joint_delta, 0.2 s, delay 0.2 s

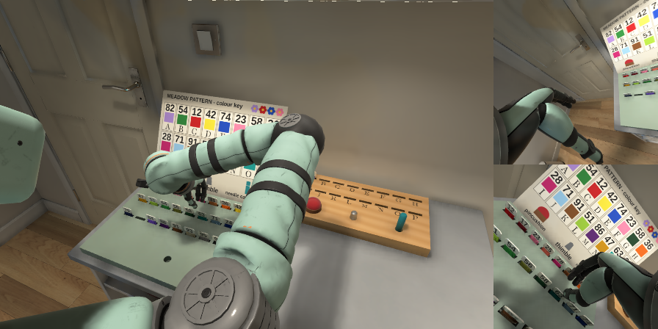R joints 104 61 -94 115 91 -104 149, 545 -192 87, 1 -2 -100, 82 -57 2, 14, tips 12 26 104, 20 53 105, 6 53 105. L joints 149 70 -95 121 -115 103 -122, 447 124 344, 0 1 -100, -98 -19 0, 81, tips 13 10 103, 18 -89 104, 3 -90 105. Torso joints 163. Base. Camera -72 -242 639, 80 -12 -59, -18 -98 -5

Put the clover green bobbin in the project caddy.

R508343524315527507463499t500500500i500500500m500500500 L500500501500500500500500 B500500500
